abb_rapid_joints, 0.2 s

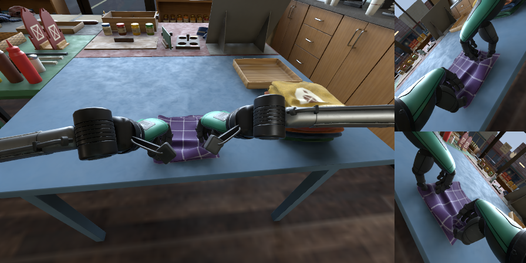R joints 119 55 -113 128 50 -47 60, 508 -81 18, 11 5 -99, 86 49 12, 26, tips 15 28 123, 21 69 125, 4 69 125, -12 70 122, -28 71 109. L joints 96 51 -89 129 44 -63 61, 493 45 17, 10 -6 -99, -89 44 -12, 21, tips 15 -29 124, 21 -65 126, 4 -65 125, -13 -66 122, -28 -68 109. Torso joints 141. Base. Head -6 30. Camera 204 -9 378, 70 -9 -71, -10 -99 3
T_ROB_R: MoveAbsJ [119.3,55.5,-113.3,127.5,50.2,-47.0,60.5], vmax, fine, tool0;
T_ROB_R: g_MoveTo 26.1;
T_ROB_R: Set_thumb [14.5,27.6,123.5];
T_ROB_R: Set_index [21.2,68.5,125.3];
T_ROB_R: Set_middle [3.9,68.8,125.4];
T_ROB_R: Set_ring [-12.5,69.6,122.0];
T_ROB_R: Set_little [-27.6,71.1,109.2];
T_ROB_L: MoveAbsJ [95.6,51.0,-89.1,128.7,44.0,-63.3,61.3], vmax, fine, tool0;
T_ROB_L: g_MoveTo 20.9;
T_ROB_L: Set_thumb [14.7,-29.4,123.5];
T_ROB_L: Set_index [20.8,-65.2,125.7];
T_ROB_L: Set_middle [4.2,-65.4,125.5];
T_ROB_L: Set_ring [-12.7,-66.0,121.8];
T_ROB_L: Set_little [-27.7,-67.8,109.1];
Set_torso [140.5];
Set_base [0.0,0.0,0.0];
Set_head [-6.0,29.9];

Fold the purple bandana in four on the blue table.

T_ROB_R: MoveAbsJ [119.2,56.3,-113.4,128.9,50.1,-47.7,60.6], vmax, fine, tool0;
T_ROB_R: g_MoveTo 41.2;
T_ROB_R: Set_thumb [16.6,15.0,124.5];
T_ROB_R: Set_index [21.2,71.9,125.3];
T_ROB_R: Set_middle [3.9,72.2,125.4];
T_ROB_R: Set_ring [-12.5,72.0,122.0];
T_ROB_R: Set_little [-27.6,74.5,109.2];
T_ROB_L: MoveAbsJ [95.4,51.1,-89.2,128.8,43.7,-63.2,61.5], vmax, fine, tool0;
T_ROB_L: g_MoveTo 24.2;
T_ROB_L: Set_thumb [16.7,-26.1,124.5];
T_ROB_L: Set_index [20.8,-65.2,125.8];
T_ROB_L: Set_middle [4.2,-65.7,125.4];
T_ROB_L: Set_ring [-12.7,-66.0,121.7];
T_ROB_L: Set_little [-27.6,-67.4,109.1];
Set_base [-0.1,0.0,0.0];
